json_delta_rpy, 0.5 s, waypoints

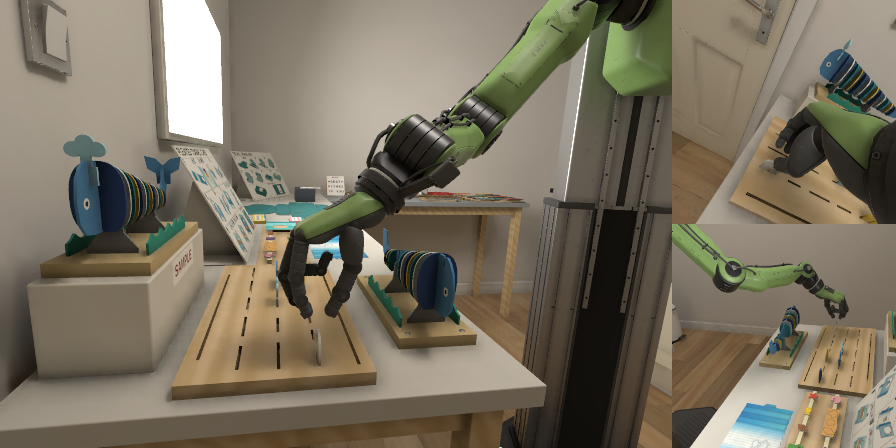R 525 -561 83, 16 -5 -99, 39 -92 11, 14, tips 15 32 124, 24 61 126, 6 61 125, -10 40 66. Base. Camera 904 -457 250, -96 -22 -18, -23 97 3

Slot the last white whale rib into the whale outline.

{"arm": {"position": {"x": -0.9, "y": -0.6, "z": -35.9}, "rotation": {"roll": 0.0, "pitch": -0.1, "yaw": -0.4}, "grip": 0.14, "thumb": {"thumb_x": 0.1, "thumb_y": 0.0, "thumb_z": 0.0}, "middle": {"middle_x": -0.5, "middle_y": 0.0, "middle_z": 0.0}, "ring": {"ring_x": 0.0, "ring_y": 0.0, "ring_z": 0.1}}}
